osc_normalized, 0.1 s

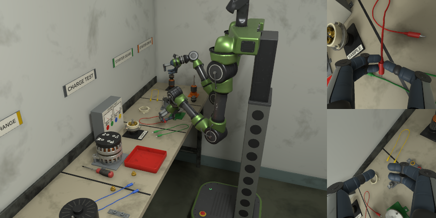R 581 -330 259, 71 -7 -70, -52 -72 -46, 25, tips 0 -22 130, 12 21 131, -12 21 131. L 462 71 64, 56 12 -82, -50 -73 -45, 5, tips 0 12 127, 12 -9 130, -12 -11 130. Base. Camera -121 1607 964, 32 -84 -44, -94 -35 -2

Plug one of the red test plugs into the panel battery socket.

[0.000, 0.000, 0.000, 0.000, 0.000, 0.000, 0.60, 0.000, 0.000, 0.000, 0.000, 0.000, 0.000, 0.000, 0.000, 0.000, -0.021, 0.072, 0.011, 0.129, -0.066, -0.184, 1.00, 0.000, 0.000, 0.000, 0.000, 0.000, 0.000, 0.000, 0.000, 0.000, 0.000, 0.000, 0.000]
